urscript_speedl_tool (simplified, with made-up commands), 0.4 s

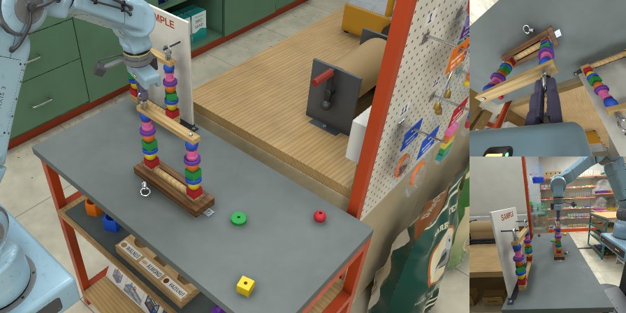R -219 695 1054, 0 100 0, -55 0 84, 5. Camera 963, 1 65 76, 100 -2 0

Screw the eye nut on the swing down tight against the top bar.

speedl(in_tool([-0.007, -0.004, 0.000, 0.00, -0.01, 1.95]), a=5)
rq_move(255)
